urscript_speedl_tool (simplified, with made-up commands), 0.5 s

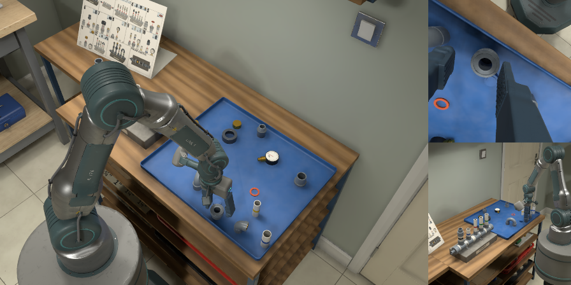R 1 1144 680, 0 100 0, -89 0 45, 59. Base. Camera 1209, 1 78 63, 100 -1 0

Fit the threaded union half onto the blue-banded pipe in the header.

speedl(in_tool([-0.002, 0.005, 0.001, 0.00, 0.00, 0.00]), a=5)
rq_move(89)
set_base([0.000, 0.000, 0.000])
